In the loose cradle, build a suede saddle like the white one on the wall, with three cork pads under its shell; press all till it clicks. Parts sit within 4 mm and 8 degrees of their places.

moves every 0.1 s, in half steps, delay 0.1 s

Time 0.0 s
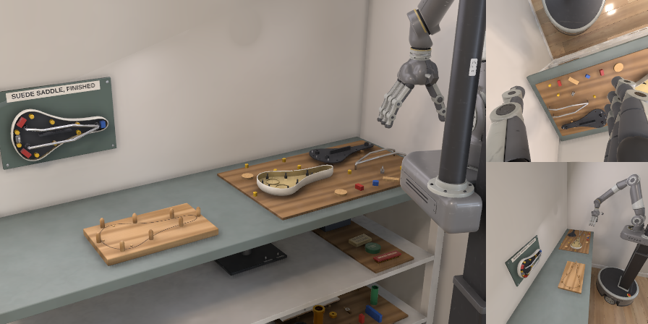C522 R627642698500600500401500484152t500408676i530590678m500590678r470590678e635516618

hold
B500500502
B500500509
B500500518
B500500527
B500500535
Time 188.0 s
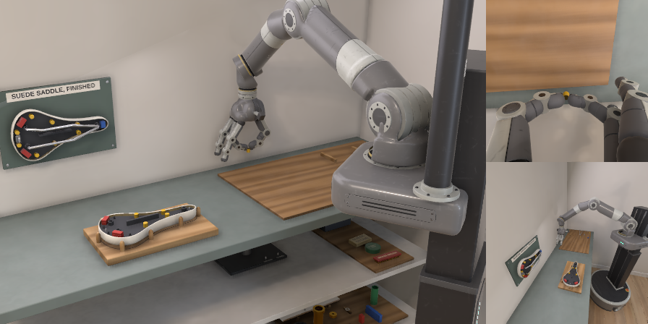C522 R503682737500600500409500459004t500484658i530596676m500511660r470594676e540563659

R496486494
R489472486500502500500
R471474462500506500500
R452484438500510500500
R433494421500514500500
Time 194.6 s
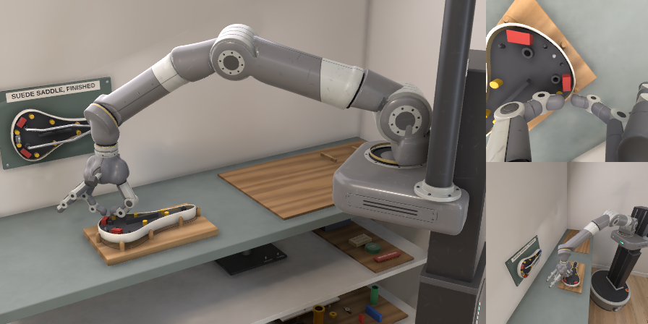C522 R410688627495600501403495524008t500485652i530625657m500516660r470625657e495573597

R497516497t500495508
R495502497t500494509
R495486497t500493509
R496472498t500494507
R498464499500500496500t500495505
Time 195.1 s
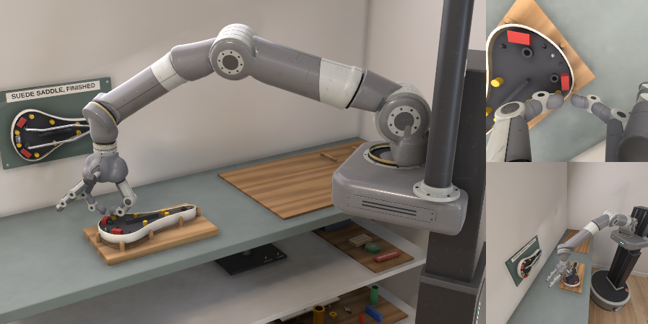C522 R409686627495600501403495524011t500482658i530625657m500516660r470625657e496572597

R498462499498500490500t500500499
R498476499t500503496
R499490502
hold
hold
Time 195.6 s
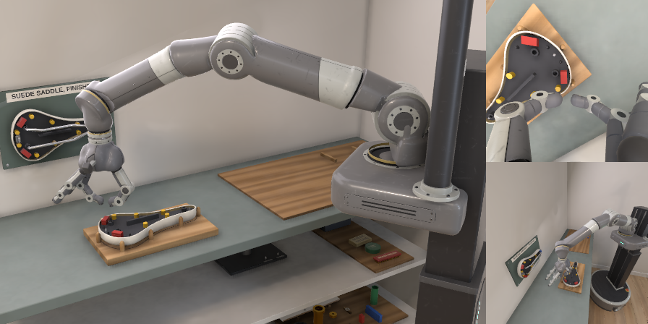C522 R409679627500600500403500524012t500481659i530625657m500516660r470625657e496572597

R500500500
hold
hold
R513492506t500498499m500502500
R528486515
R552486531e520450500
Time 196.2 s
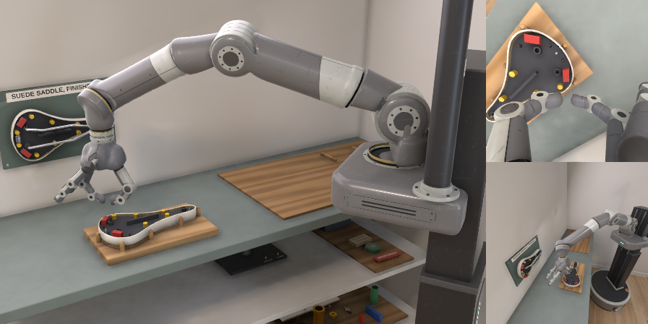C522 R411678628499600500403499524014t500480658i530625657m500517660r470625657e496571597

R575494543
R593498552
R602500556501498498500
R605500558
R605500558
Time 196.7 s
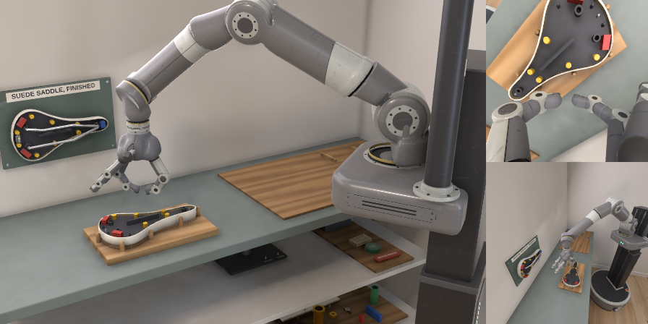C522 R437677643499600500403499523016t500479658i530625657m500518660r470625657e507551602

R605500560
R605500560
R603500559498498499500
R604500557
R605500558
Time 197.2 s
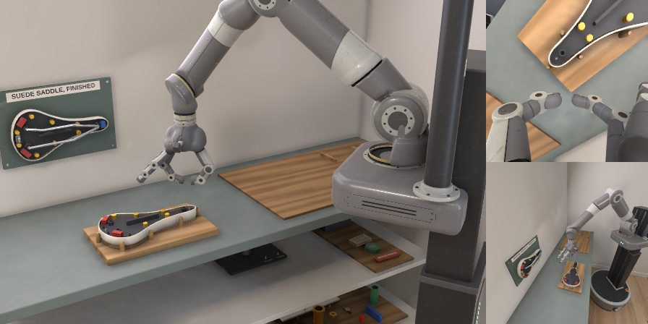C522 R466677659499600500402499522016t500479658i530625657m500518660r470625657e520539612

R605500560501500498500
R603500559e538480528
R603500559501498498500
R604500557
R605498560
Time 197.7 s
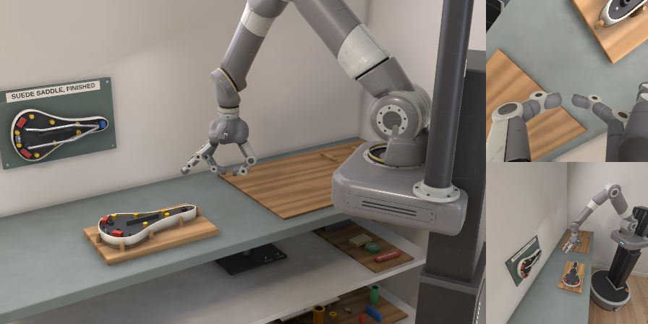C522 R495677675499600500402499521016t500479658i530625657m500518660r470625657e532533621

R605500558
R603500559
R604500557
R605500558500498500500
R605500558
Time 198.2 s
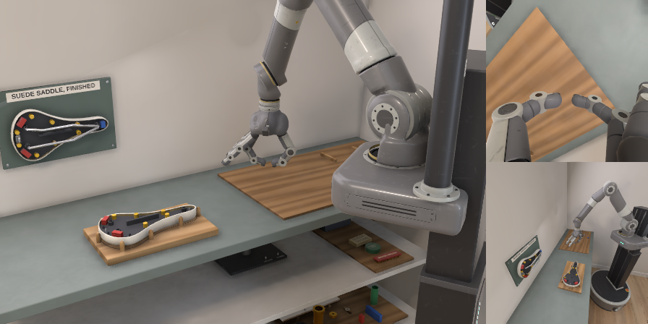C522 R521677689499600500402499520016t500479658i530625657m500518660r470625657e543531630

R605500560
R603500559501500498500
R603500559
R605500558e540510536
R605500558e540514536
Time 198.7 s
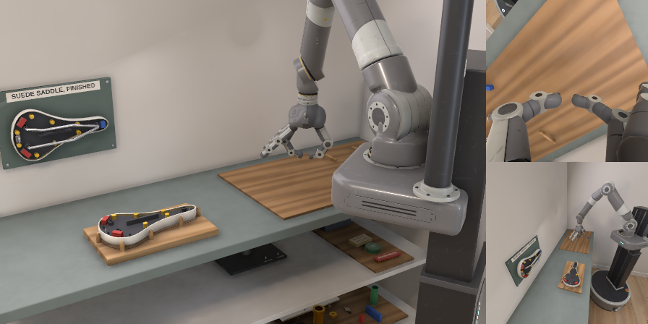C522 R550677705499600500402499519016t500479658i530625657m500518660r470625657e557531641

R603500559500498500500
R601500558
R596502554
R585508546501500498500
R560528532
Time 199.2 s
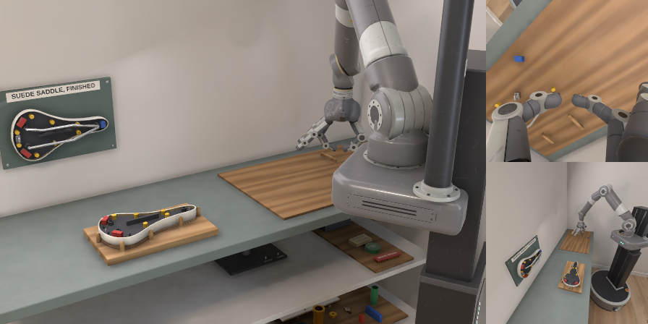C522 R581677721499600499402500518016t500479658i530625657m500518660r470625657e572537653

R535544520
R514542509
R502528501
R500514500
R500506500
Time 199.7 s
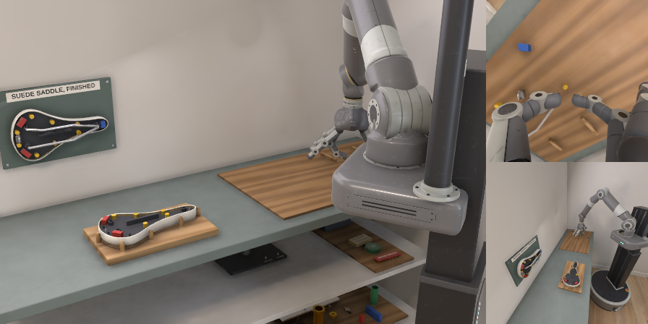C522 R585686724500600500402500518016t500479658i530625657m500518660r470625657e575543659

hold
hold
hold
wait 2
R500510500
R503524499
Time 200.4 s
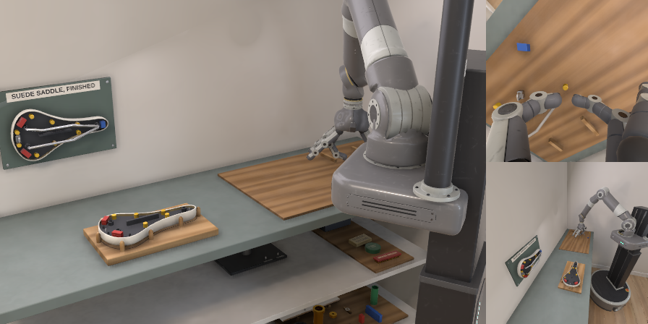C522 R585687724500600500402500518016t500479658i530625657m500518660r470625657e575544660

R504536500
R503538499
R501530498
R501520498
R500510500
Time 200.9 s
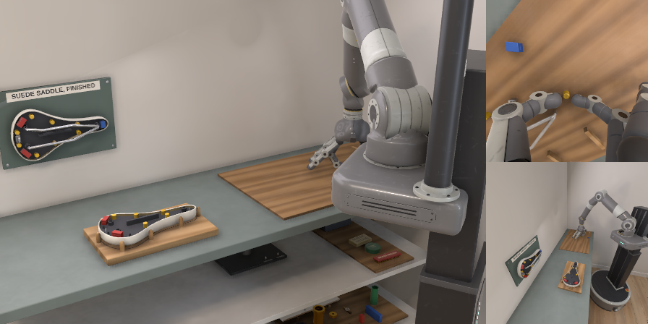C522 R586696724500600500402500518016t500479658i530625657m500518660r470625657e575549663

R500504500
hold
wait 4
Rt500506500m500495500
hold
Rm500495500
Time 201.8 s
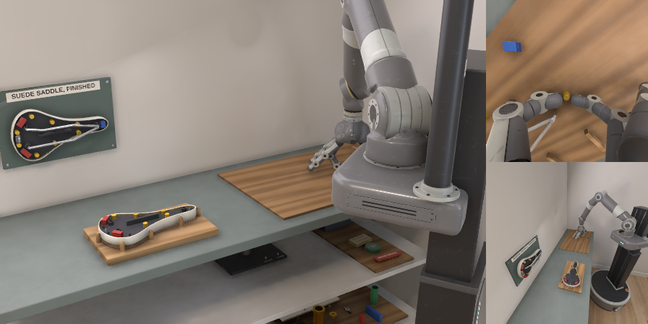C522 R586696724500600500402500518009t500483658i530625657m500515660r470625657e575549664

Rt500504500m500495500
Rm500495500
Rt500499500m500499499
Rt500501498i500496503m500495497r500497502
Rt500503497i500493506m500493495r500493506
